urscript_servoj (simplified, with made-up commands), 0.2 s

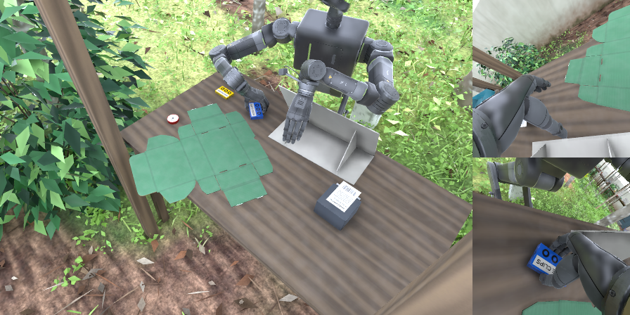R joints 55 55 -42 112 108 -98 -73, 362 -222 818, 0 0 -100, -57 82 0, 53, tips 16 12 124, 21 81 125, 4 81 125, -12 80 122, -28 77 109. L joints 101 15 -65 82 55 -98 58, 604 27 1012, 0 0 -100, -100 0 0, 96, tips 15 12 123, 21 -106 124, 4 -106 125, -13 -107 122, -28 -104 102. Torso joints 187. Base. Camera 1471 230 1898, -57 -28 -77, -44 90 -1
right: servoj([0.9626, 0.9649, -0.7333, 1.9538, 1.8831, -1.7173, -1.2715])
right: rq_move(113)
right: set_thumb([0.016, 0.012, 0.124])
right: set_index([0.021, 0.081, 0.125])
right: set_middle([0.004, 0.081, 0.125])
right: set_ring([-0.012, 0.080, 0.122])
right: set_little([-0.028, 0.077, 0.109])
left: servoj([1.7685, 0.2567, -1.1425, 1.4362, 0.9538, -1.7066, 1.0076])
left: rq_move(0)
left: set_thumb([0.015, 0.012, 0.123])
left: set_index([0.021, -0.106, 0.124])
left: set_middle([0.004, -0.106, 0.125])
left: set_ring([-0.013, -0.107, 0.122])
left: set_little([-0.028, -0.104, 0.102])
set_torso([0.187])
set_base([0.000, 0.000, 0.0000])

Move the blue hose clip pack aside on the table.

right: servoj([1.0147, 0.9637, -0.7121, 1.9644, 1.9325, -1.7557, -1.2220])
right: rq_move(153)
right: set_thumb([0.016, 0.027, 0.122])
right: set_index([0.021, 0.072, 0.124])
right: set_middle([0.004, 0.077, 0.124])
right: set_ring([-0.012, 0.078, 0.122])
